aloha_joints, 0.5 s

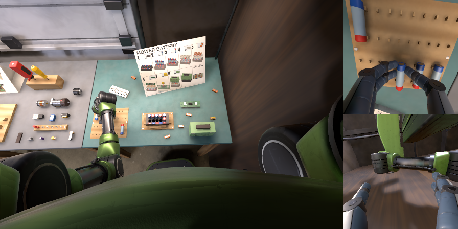R joints 0 -60 99 2 109 0, 0 -227 1275, -13 -2 99, -99 3 -13, 126, tips 0 -75 146, 12 74 147, -12 74 147. L joints 7 3 82 -40 -78 -95, 478 337 889, 0 0 -100, 8 100 0, 12, tips 0 15 144, 12 -14 146, -12 -14 146. Torso joints 814. Base. Head -7 68. Camera 87 -6 1794, 37 -4 -93, -12 -99 0
[0.117, 0.049, 1.427, -0.696, -1.367, -1.659, 0.10, 0.000, 0.015, 0.144, 0.012, -0.014, 0.146, -0.012, -0.014, 0.146, 0.000, -1.046, 1.721, 0.032, 1.901, 0.004, 1.00, 0.000, -0.075, 0.146, 0.012, 0.074, 0.147, -0.012, 0.074, 0.147, 0.814, 0.000, 0.000, 0.000, -0.120, 1.191]

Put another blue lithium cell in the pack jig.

[0.180, -0.091, 1.651, -0.330, -1.375, -1.430, 0.00, 0.000, 0.005, 0.141, 0.012, -0.006, 0.143, -0.012, -0.004, 0.143, 0.000, -1.046, 1.720, 0.033, 1.901, 0.003, 1.00, 0.000, -0.075, 0.146, 0.012, 0.074, 0.147, -0.012, 0.074, 0.147, 0.814, 0.000, 0.000, 0.000, -0.121, 1.189]
